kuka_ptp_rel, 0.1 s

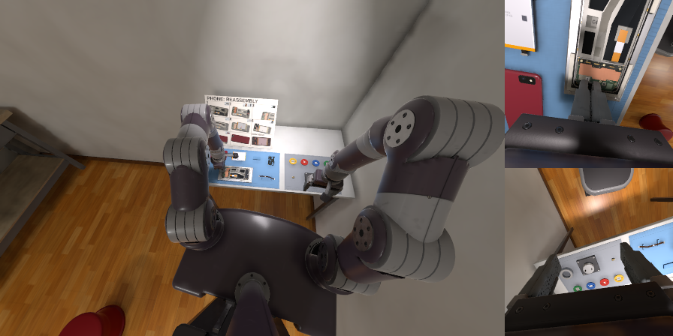R joints -2 11 28 125 0 17 2, 328 -178 245, 0 0 -100, 0 100 0, 94. L joints 18 57 32 79 -1 12 82, 426 308 32, 0 0 -100, -99 -16 0, 6. Torso joints 839. Base. Camera 7 18 894, 48 13 -87, 25 -97 0

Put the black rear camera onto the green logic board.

L: PTP_REL {A1 0.03, A2 0.04, A3 -0.03, A4 -0.03, A5 0.04, A6 0.10, A7 -0.05}
L: GRIP(11.5)
